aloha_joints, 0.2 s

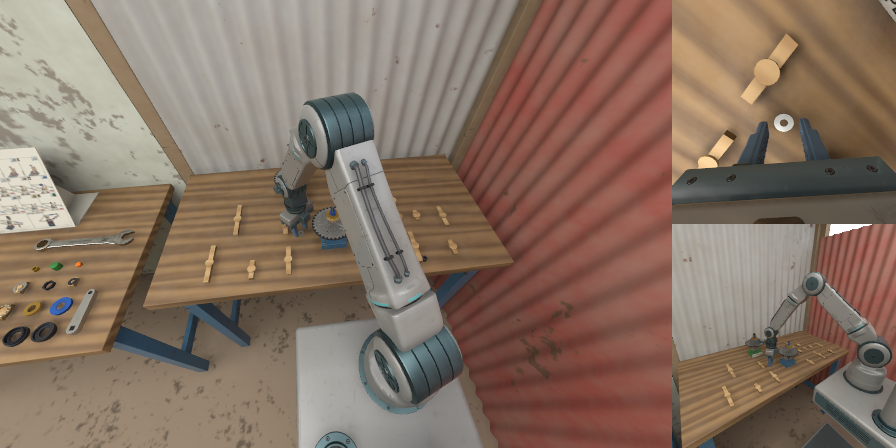R joints -20 45 5 103 -6 32 -16, 530 208 25, 0 1 -100, 71 -71 0, 38. Torso joints 568. Base. Head -7 52. Camera -2 141 732, 61 -7 -79, -12 -99 0
[-0.341, 0.777, 0.095, 1.801, -0.111, 0.562, -0.285, 0.34, 0.568, 0.000, 0.000, 0.000, -0.119, 0.914]

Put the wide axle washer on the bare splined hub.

[-0.341, 0.790, 0.096, 1.799, -0.116, 0.551, -0.290, 0.34, 0.568, 0.000, 0.000, 0.000, -0.118, 0.914]
